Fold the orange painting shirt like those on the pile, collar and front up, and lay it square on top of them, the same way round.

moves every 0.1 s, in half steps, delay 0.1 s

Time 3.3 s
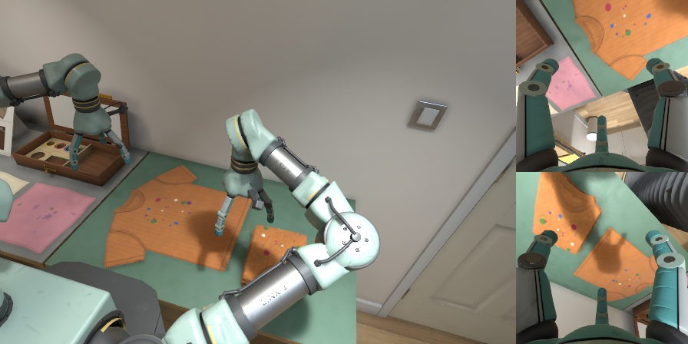C539 R501640379500600499400500508136t500423647i566538648m434538648e547602331 L399637424500600500599500484135t500576647i565462648m435462648e337594393

R493536510500462500500t500503499i499499498m501499498 L499538494500482500500t500497499i499501498m501501498
R492538512500460500500t500500498 L499540494500480500500t500500498i503499497m497499497
R491540511500456500500t500498498i505503497m495503497 L499542494500478500500t500502498i505497497m495497497
R491542511502454501500t500502499i500500498m500500498 L498546496500478500500t500498499i500500498m500500498
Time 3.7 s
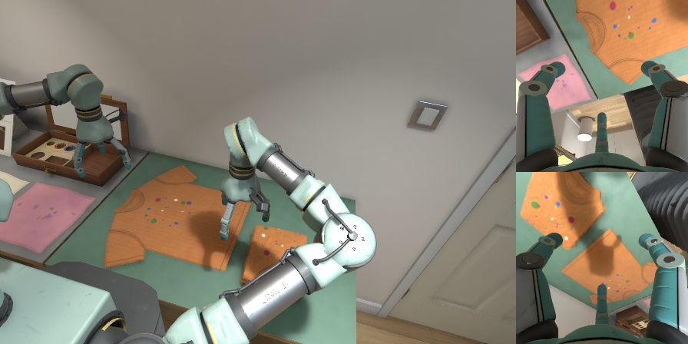C539 R500646381500600499401500487127t500428647i562535647m438535647e547604332 L399644423500600500600500494126t500572647i561465647m439465647e335598395

R491544511502454501500t500505501i493496501m507496501 L498546496501476498500t500494501i492505501m508505501
R492546512500452500500t500504500i499499500m501499500 L499548494501476498500t500496500i498501500m502501500
R491548513500452500500t500505501i496497501m504497501 L499548494500476500500t500495501i495503501m505502501
R491548513501450498500t500512500i486492501m514492501 L499550494500476500500t500488501i486508501m514508501
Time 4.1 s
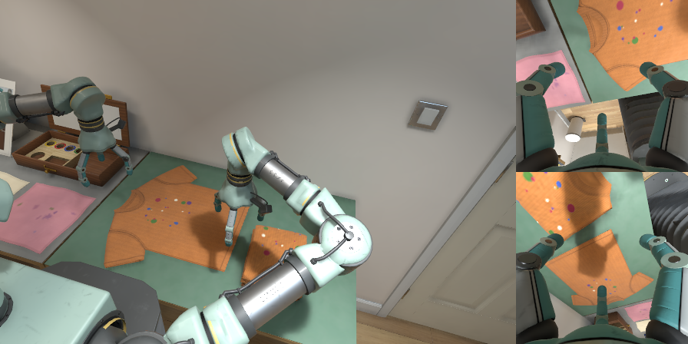C539 R498653383500600499408500462119t500433647i558534647m442534647e546608334 L399652423500600500600500507116t500567647i557467647m443467647e334604396

R491548513500450500500t500502499i498499499m502499499 L499552494500474500500t500499499i498501499m502501499
R491548513500448500500t500500499i499500499m501500499 L499552494500474500500t500500499i499500499m501501499
R490550515502448501500t500498500i499500499m501500499 L497552493500474500500t500502499i500500499m500500499
R490550515502448501500t500502500i497499499m503499499 L497552493500474500500t500498500
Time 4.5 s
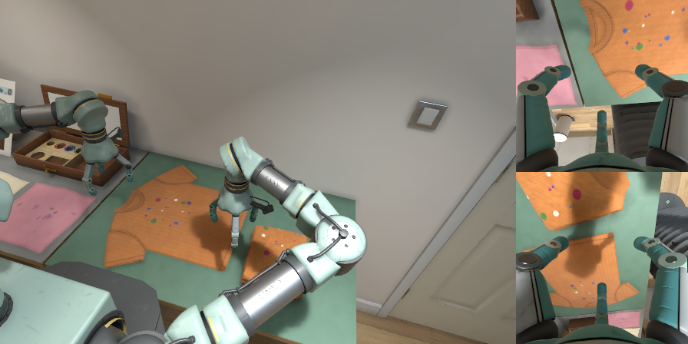C539 R497662386500600499422499437108t500437647i553531647m447531647e546611337 L399660422500600500598500521106t500563647i552470647m448470647e333610397

R491550513502448501500t500505500i497498500m503498500 L499552494500474500500t500495500i497502500m503502500
R491550513500448500500t500506500i496498500m504498500 L499552494500474500500t500494500i497502500m503502500
R491550513501450498500i496497500m504497500 L499552494500474500500t500495500i496502500m504502500
R491548513501450498500t500503500 L499550494500474500500t500497500i496502500m504502500
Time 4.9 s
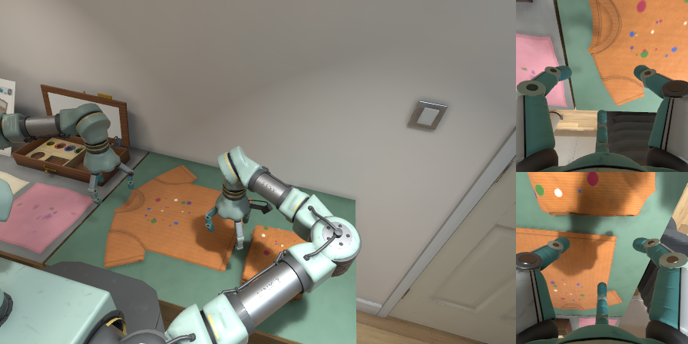C539 R496670388500600499443499418098t500442647i549528647m451528647e545615339 L398669422500600500594500535097t500557647i549472647m451472647e332616398

R491548513500450500500t500506500i496497500m504497500 L499550494500476500500t500494500i496502500m504502500
R491546513502450501500t500503500i496498500m504498500 L499550494500476500500t500497500i496502500m504502500
R491546513502452501500t500506500i496498500m504498500 L499548494501476498500t500494500i496502500m504502500
R492546512502454501500t500502500i496498500m504498500 L499546494500476500500t500497500i496502500m504503500
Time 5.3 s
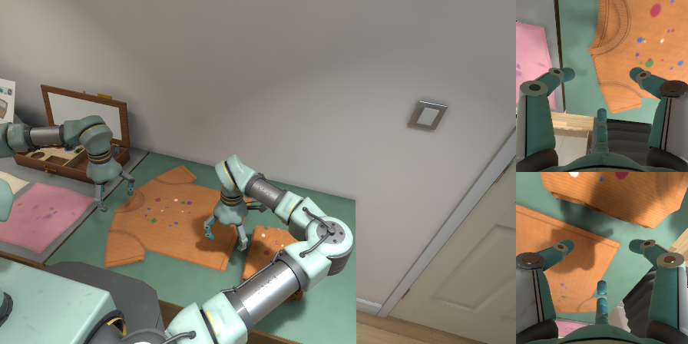C539 R494678391500600500468500405087t500447647i544525647m456525647e544618341 L398677421500600499588500548087t500552647i544474647m456474647e332622398

R491544511500454500500t500504500i496498500m504498500 L499544494500478500500t500496500i496503500m504503500
R491542511500456500500t500504500i496498500m504498500 L499544494500478500500t500495500i496503500m504503500
R492540512500458500500t500505500i496498500m504498500 L499542494500480500500t500495500i496503500m504502500
R493536510500460500500t500505500i496498500m504498500 L498540496502480501500t500495500i496502500m504502500
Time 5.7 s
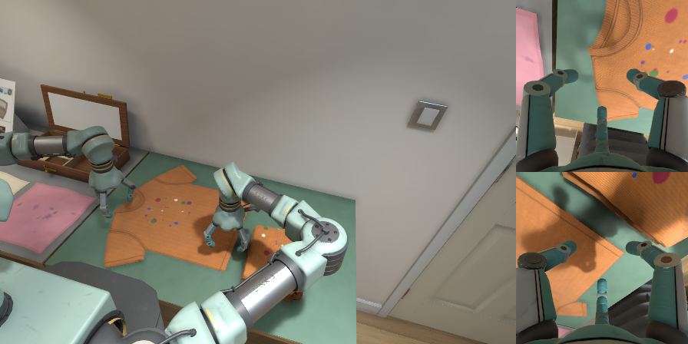C539 R493685393500600500493500400078t500452647i540523647m460523647e542621343 L398685421500600500581500558076t500547647i540477647m460477647e331627398

R493536510501462498500t500505500i496497500m504497500 L499536494502482501500t500496499i494503499m506503499e504538501
R494532508503466499500t500505500 L501534496501482498500t500488498i484509496m516509496e503536499
R494530508502468501500t500506499i492495499m508495499 L501532496501484498500t500498500i498501500m502501500e501536498
R496526507500472500500t500503500i498499500m502499500 L499528497500486500500t500494499i493504499m506504499e503526499
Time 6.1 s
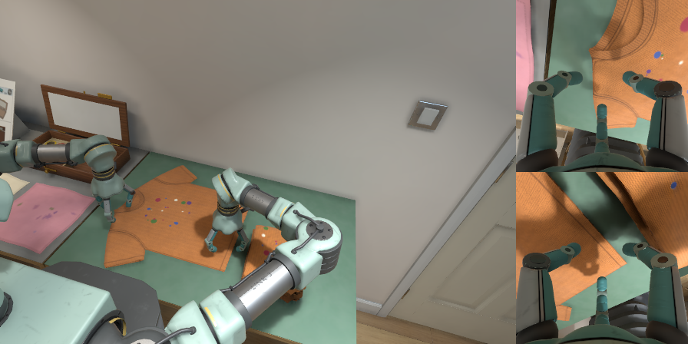C539 R492691395500600500511500401068t500457647i536521647m464521647e541623345 L398690420500600500576500566061t500540646i532481646m468481646e331632398

R494524506500474500500t500506499i493496499m507496499 L498524496500488500500t500502501i505497502m495497502
Rt500501500i501501500m499501500 L499516497i504498501m496498501
Rt500499500 L499508497
R500500500
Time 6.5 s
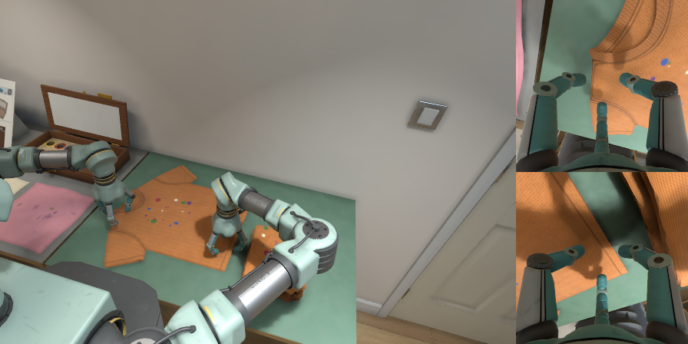C539 R491695396500600500526500403057t500463646i531518646m469518646e540625346 L398695420500600500571500571059t500539646i532481647m468481647e331635398

R501498498500498500500 L499498497500498500500
L499498497
R499498497
hold
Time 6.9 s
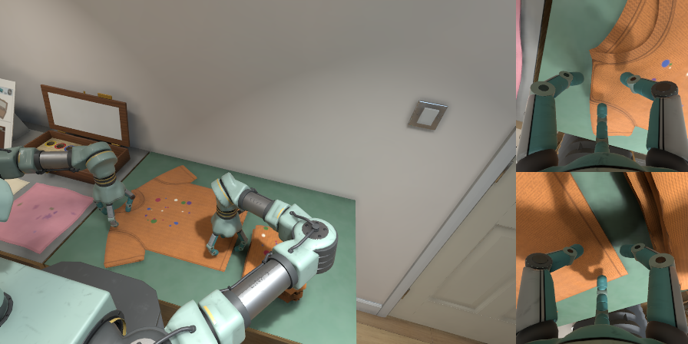C539 R491695396500600500527500404061t500461646i533519646m467519646e540625346 L398695420500600500570500571061t500539647i534481647m466481647e331635398

R498500499 L499500497
R498504499 L499504497
R498508499 L499506497
R499508497 L499508497
R499508497 L501508498
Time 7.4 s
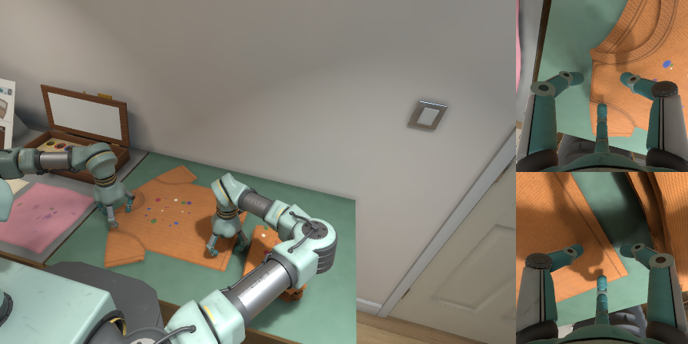C539 R491696396500600500527500404061t500461646i533519646m467519646e540625346 L398696420500600500570500572061t500539647i534481647m466481647e331636398

R499508497 L501508498
R499508497 L500506500
R499508497 L498506499
R499508497 L498506499
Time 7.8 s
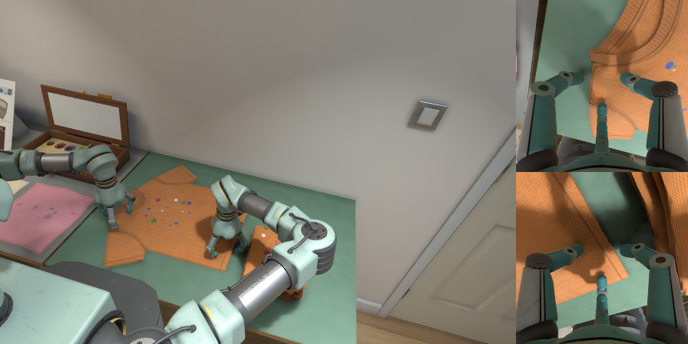C539 R491698396500600500527500404061t500461646i533519646m467519646e540627347 L398698420500600500570500572061t500539647i534481647m466481647e331637398

R499508497 L499508497
R498508499 L499508497
R500508500 L499508497
R500506500 L499508497
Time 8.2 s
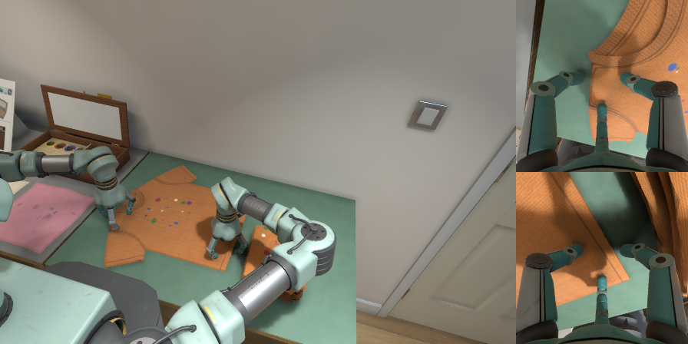C539 R491700396500600500527500404061t500461646i533519646m467519646e540628347 L398700420500600500570500572061t500539647i534481647m466481647e331638397

R501506498 L499508497
R499508497
hold
R499506497m499500501
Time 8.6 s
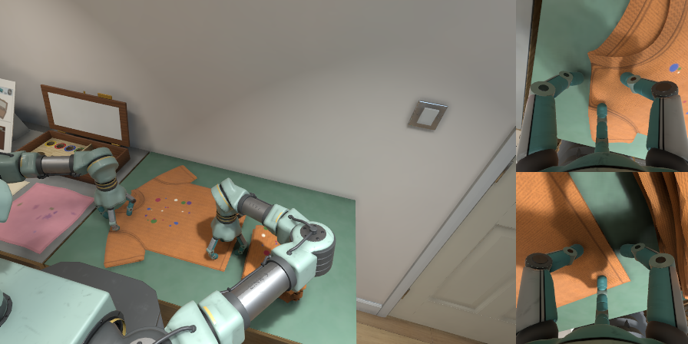C539 R491700396500600500527500404061t500461646i533519646m467519646e540628347 L398700420501600500570500572061t500539646i534481647m467481646e331638397

Rt500502500i498499500m501499501 Li499500500
R499504497t500506499i493496498m507496499 Lt500495499i493504498m506504499
Rt500512497i485491496m515491496 L501504498t500489498i486508496m513508497
Rt500516496i481489494m520488494 Lt500486497i483510495m517510495
R499504497m515491495 L499504497t500486496i484509494m517509494
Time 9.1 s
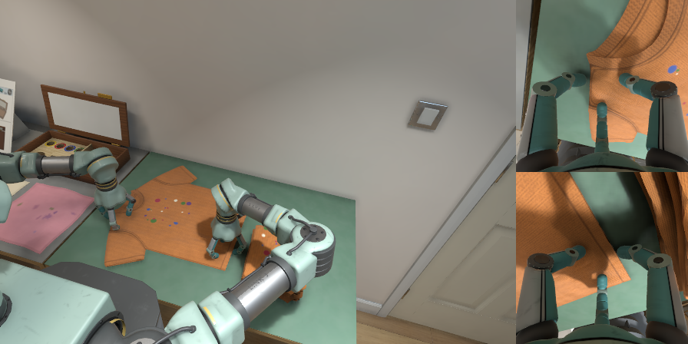C539 R491701396499600500527500404042t500469644i524514644m476514644e540628347 L399700420501600500570500572044t500532645i525486644m474486645e332639397

Rt500507500i493496499m507496499 Lt500491498i491505498m510505498
R498502496t500502501i500500502m500500502 L499502497t500496500i499501501m502501501
Rt500500502i503502503m496502503 L499502497t500500502i503498503m497498503
R499504497t500499502i504502503m496502503 Lt500501502i504498503m496498503
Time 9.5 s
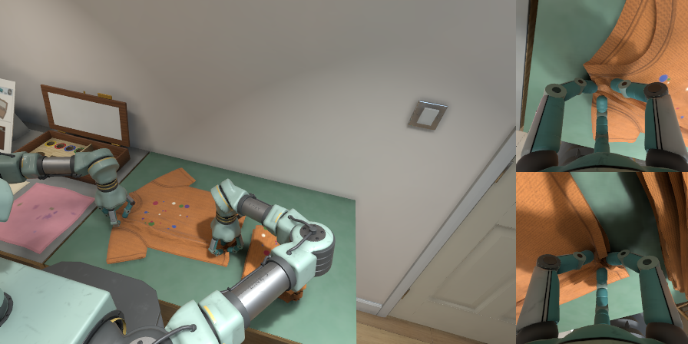C539 R491701396500600500527500404022t500478643i515508642m485509642e540628347 L399701420500600500570500571022t500523643i515492642m485491642e332639397

R499506497m496502502 L499504497t500502502i504498503m496498503
Rt500498502i503502502m497502502 Lt500502502i503498502
Rm497502502 Lm497498502
R499506497m497502502 Li502499501
Rt500496502i504502502m495503502 Lt500504502i503498501m495497502
R499506497t500493502i507504502m492504502 L501506498t500507502i506497501m492496502
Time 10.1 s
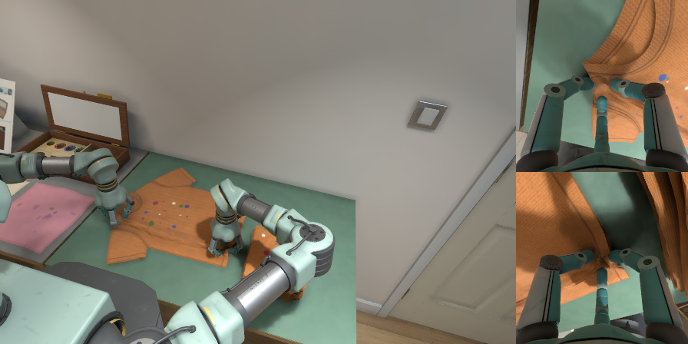C539 R491701396500600501527501404026t500478645i518510645m482510644e540628347 L399701420501600500570499572027t500522645i519489645m483490644e332639397

Rt500490502i509505502m490505502 Lt500509502i508495501m490495502
R499506497i509505501m491505502 L501506498t500509502i507496501m491495502
Rt500491501i509505501m492505502 Lt500509502i506496501m491495502
R501506498t500493501i508505501m493504502 L499504497t500508502i505497501m492495502
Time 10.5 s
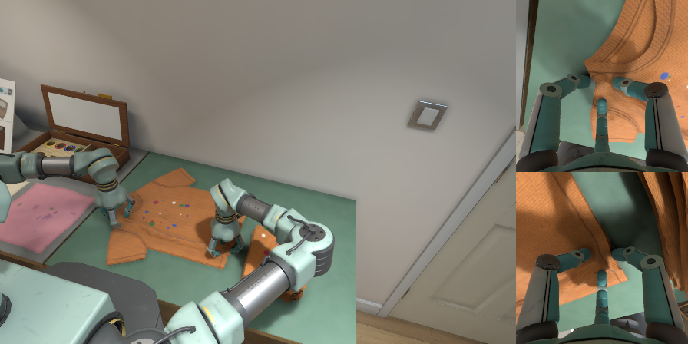C539 R491700396500600500527500404040t500471646i524514646m476514645e539628347 L399700420501600500570499572040t500528645i525485646m477486645e332639397

Rt500494501m493504502 Lt500507502m492496502
R499504497t500500501i501501501m497502502 Lt500504501i502499500m496498501
Rt500505499i491495498m506496499 Lt500495499i492505498m506504499
Rt500513496i480488493m516490494 L501506498t500487496i483510494m516509495
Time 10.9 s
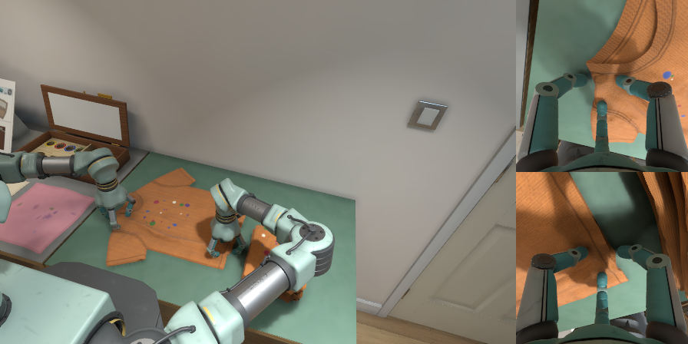C539 R491700397500600500527500404047t500468646i529517647m475515646e539628347 L399700420501600500570499572048t500532646i529483646m473484646e332639397

R499506497t500521492i473484486m525485487 L501504498t500481493i476514489m523514490
Ri479488490m520488490 Lt500482493i478513489m522513489
Rt500509498i491495497m510495497 L499500497t500489497i488507495m512507495
R497500498t500501501i499501502m503500501 L501500496t500498501i500500502m501500502
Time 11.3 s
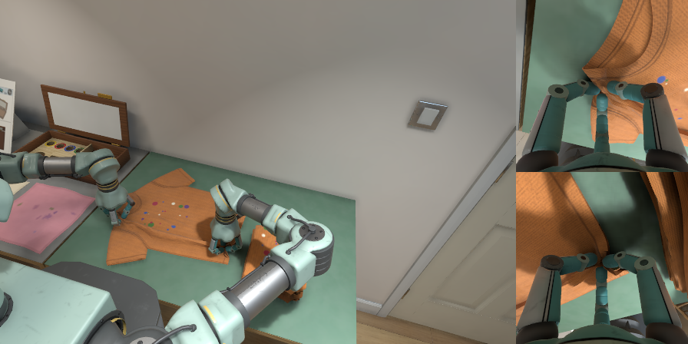C539 R491702397500600500527500404007t500485640i509504639m491504639e539629347 L399701420500600500570500572002t500514640i506496637m494497637e332639398

Rt500499503i501502503m500501503 L501502496t500501503i504498505m496497505
R498504499t500498502i502503503m499502502 L501504498i504498504m495497504
Rt500498503i503503503m498502503 Lt500500503i502499504m497498504
R499506497t500497503i503502503 Li501499503
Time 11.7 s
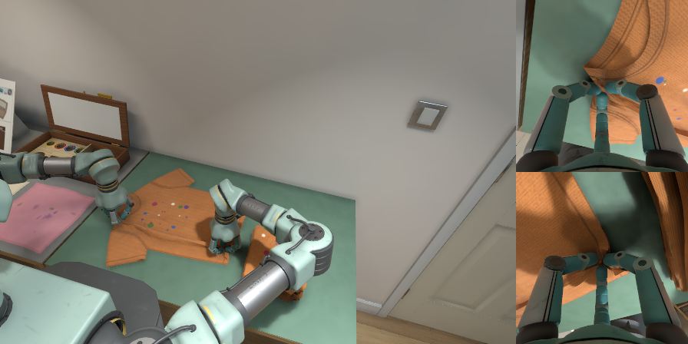C539 R490701397500600500527500404010t500485643i510505642m490506642e539629347 L399701420500600500570500572006t500514642i509495642m492495641e332639398

Rt500496503i504502503m497502503 L499506497i502499502m497499503
R499506497i503502502 Lt500501502i502499502
Rt500494502i504503502m495503502 L499506497t500505503i505498502m495498503
R498506499t500492502i507504502m492504502 Lt500510503i509496502m491495503
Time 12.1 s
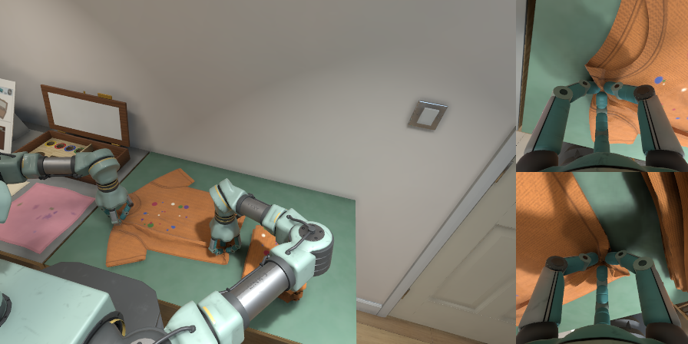C539 R490701396500600500527500404012t500485644i512507644m489507644e539628347 L399701420501600500570499572006t500511644i509494644m491494643e332639398

Rt500491503i508505503m490506503 Lt500513503i511494502m488494503
Rt500492503i508505502m490505503 L501506498t500513503i511494502m487493503
R501506498t500492503i508505502m491505503 L501506498t500512503m488494503
R501506498t500492503i508504502m491505503 L501506498t500511503i505497501m489494503
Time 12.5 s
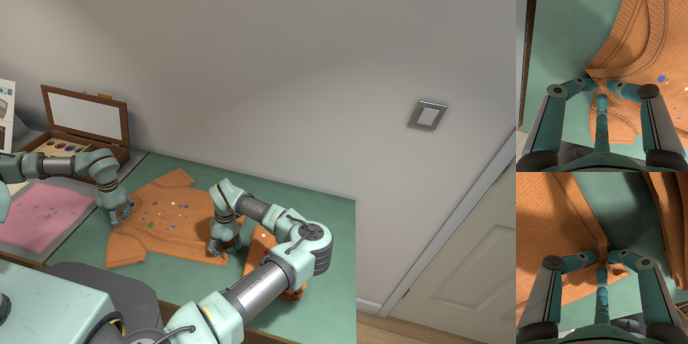C539 R490701397500600500527500404025t500479645i518510645m483510645e539628348 L399700420501600500570499572024t500519645i519489646m484490644e332639398

Ri507504502m492504503 Lt500510502i504498501m490495503
Rt500496502i503502502m496502502 L499506497t500504502i500501501m496498503
R499506497t500504499i494497498m505497498 L501506498t500496499i493505497m505503499
Rt500510496i486492494m513492494 L501504498t500487496i483510492m515508494
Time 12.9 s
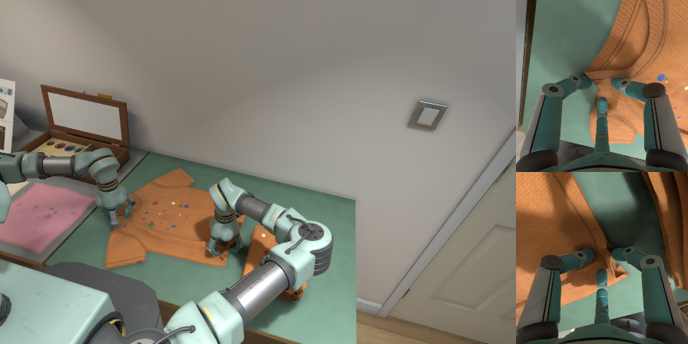C539 R490700397500600500527500404032t500477646i522513646m480512646e539628348 L399700420501600500570499572032t500524646i522487647m480489645e332639398

Rt500514494i481489491m518489491 Lt500480491i475514485m523513486
Rt500513494i483490491m517490491 Lt500482491i478512486m521512486
R498500496t500511495i486492492m514492492 L501500496t500489495i488507493m513507493
R498500496t500508497i490495495m511494494 L501500496t500492497i494505497m507505497
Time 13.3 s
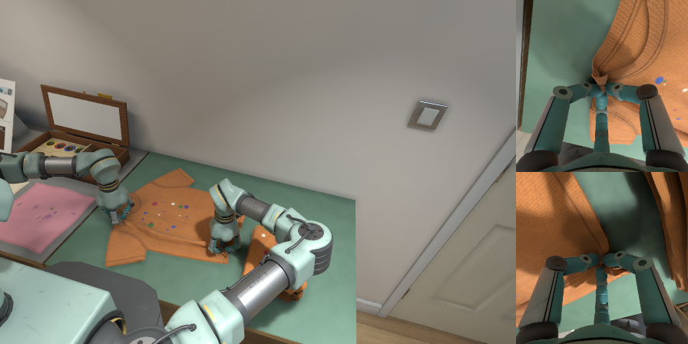C539 R490701397500600500527500404006t500487642i509504641m491505641e539629348 L400701420500600500570500572001t500512641i505496638m494496639e333639398

R498502496t500506498i493497497m509496496 L502502497t500495499i496503499m504503499
R498504499t500504500i495499499m507497498 L501504498t500496500i498502501m502502500
Rt500502500i497500500m504498499 Lt500498500i501500502m499500501
Rt500500501i499501501m502499500 Lt500500501i503500503m498500503
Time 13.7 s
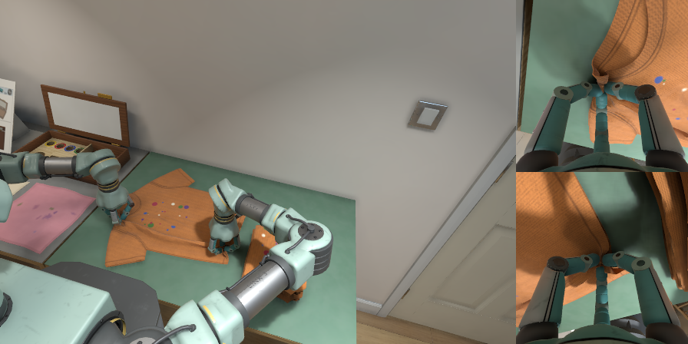C539 R490701397500600500527500404006t500488643i509504642m491505642e539629348 L400701420500600500570500572001t500512643i505496640m494496641e333639398

R499506497t500499501i501501501m500500501 Lt500501502i504499503m496499503
Ri500500501m501499500 Lt500502502i504499502m496499502
Rt500500501i499500500m502499500 Lt500503502i504499502m496499502
R498506499t500502500i496498498m504497498 L502506497t500505503i505498503m494498503
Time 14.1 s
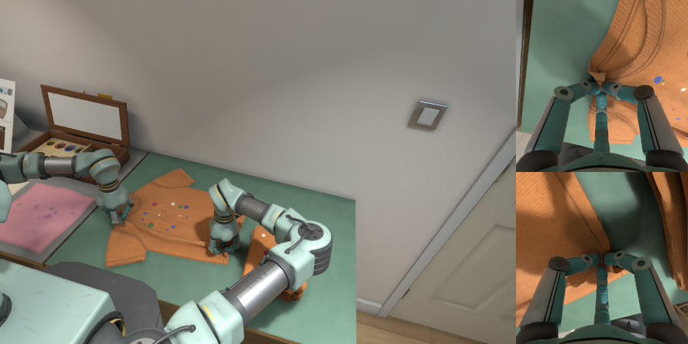C539 R490701397500600500527500404008t500488643i510505643m490506643e539629348 L400701420500600500570499572005t500511643i509494643m491494643e333639398

Rt500508497i489494494m511493494 Lt500502501i500501500m499501501
R497506498t500511495i485492491m515491491 Lt500498500i494504497m504503498
L502506497t500495498i490506494m508505496
R498504496t500512494i484491490m517489489 Lt500494498i489507494m510506495
